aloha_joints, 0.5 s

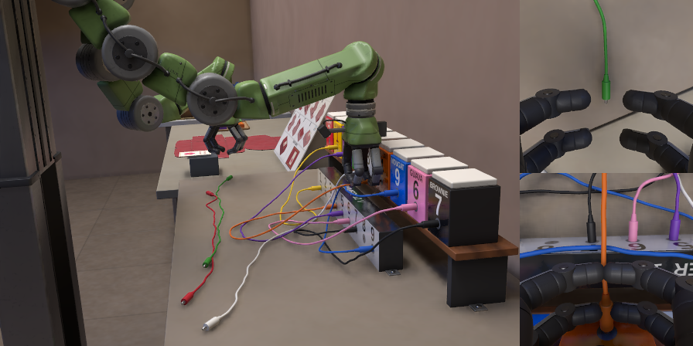R joints -3 32 12 61 131 133 43, 617 -173 122, 0 0 -100, 0 100 0, 0, tips 19 -8 131, 18 5 131, -18 10 130, -18 -11 130. L joints 39 -10 31 91 121 147 54, 363 425 87, 0 0 -100, -88 47 0, 24, tips 18 20 131, 18 -20 130, -18 -19 131, -18 19 131. Torso joints 800. Base. Camera 288 -1287 447, 10 97 -24, 99 -12 -5
[0.680, -0.174, 0.539, 1.595, 2.113, 2.559, 0.940, 0.19, 0.018, 0.020, 0.131, 0.018, -0.020, 0.130, -0.018, -0.019, 0.131, -0.018, 0.019, 0.131, -0.045, 0.566, 0.205, 1.067, 2.282, 2.328, 0.756, 0.00, 0.019, -0.008, 0.131, 0.018, 0.005, 0.131, -0.018, 0.010, 0.130, -0.018, -0.011, 0.130, 0.800, 0.000, 0.000, 0.000]

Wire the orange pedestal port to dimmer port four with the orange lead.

[0.674, -0.163, 0.533, 1.586, 2.114, 2.555, 0.948, 0.19, 0.018, 0.020, 0.131, 0.018, -0.020, 0.130, -0.018, -0.019, 0.131, -0.018, 0.019, 0.131, -0.042, 0.656, 0.149, 0.984, 2.336, 2.246, 0.807, 0.00, 0.019, 0.013, 0.114, 0.018, -0.024, 0.104, -0.018, -0.018, 0.106, -0.018, 0.018, 0.106, 0.800, 0.000, 0.000, 0.000]
